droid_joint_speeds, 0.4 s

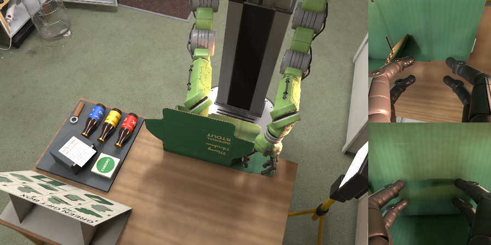R joints -16 10 35 55 137 124 59, 543 -65 777, 1 1 -100, -7 100 1, 80, tips 18 -48 146, 18 48 146, -18 47 146, -18 -49 146. L joints 1 1 35 73 47 -116 -51, 573 173 810, 25 -14 -96, 2 99 -14, 50, tips 18 33 147, 18 -32 147, -18 -33 146, -18 33 147. Torso joints 683. Base. Camera 1184 131 1910, -52 -20 -83, -35 94 -1

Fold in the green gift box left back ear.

[0.00, 0.00, 0.00, 0.00, 0.00, 0.00, 0.00, 0.37, 0.000, 0.000, 0.000, 0.000, 0.000, 0.000, 0.000, 0.000, 0.000, 0.000, 0.000, 0.003, -0.31, -0.38, 0.17, 0.29, -0.02, 0.01, 0.45, 0.59, 0.000, 0.000, 0.000, 0.000, -0.003, 0.000, 0.000, 0.000, 0.000, 0.000, 0.000, 0.000, 0.000, 0.000, 0.000, 0.000]
